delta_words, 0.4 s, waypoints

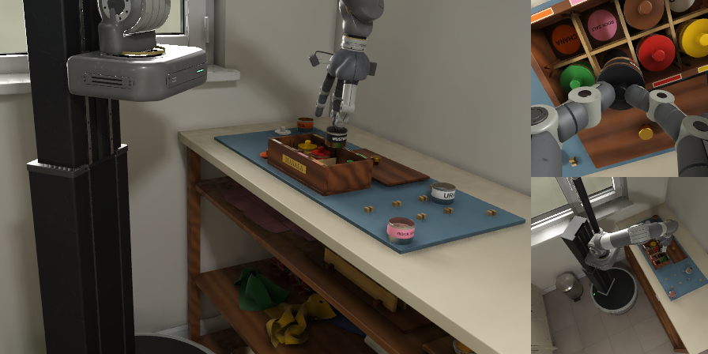R 194 356 1449, -12 99 -1, -11 -1 99, 9, tips 0 -17 175, 30 94 176, 0 15 177, -30 94 177. Base. Camera 516, 1 33 94, 100 -4 0

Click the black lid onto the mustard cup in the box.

R down 1 near 4 ccw 1 close 9t500515494i500500500m500476489r500500500 B500500500
